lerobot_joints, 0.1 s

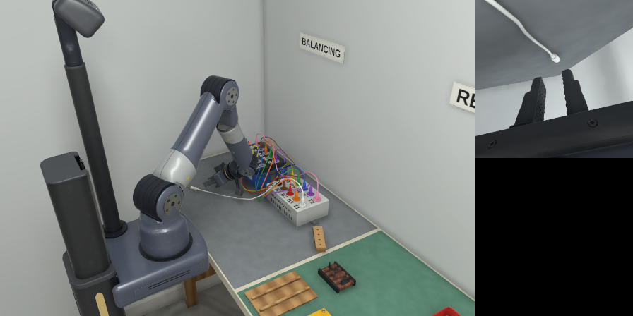R joints -22 58 96 67 62 31, 358 315 61, -40 71 -58, -87 -48 0, 24. Torso joints 550. Base. Camera -210 -995 966, 41 77 -49, 87 -49 -4
{"j1.pos": -21.8, "j2.pos": 57.5, "j3.pos": 95.7, "j4.pos": 66.6, "j5.pos": 62.1, "j6.pos": 30.5, "grip.pos": 21, "t1.pos": 549.8, "forward.pos": 0.0, "left.pos": 0.0, "turn_left.pos": 0.0}

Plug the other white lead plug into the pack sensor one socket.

{"j1.pos": -23.2, "j2.pos": 58.2, "j3.pos": 95.2, "j4.pos": 67.3, "j5.pos": 62.2, "j6.pos": 30.0, "grip.pos": 18, "t1.pos": 549.7, "forward.pos": 0.1, "left.pos": 0.0, "turn_left.pos": 0.0}
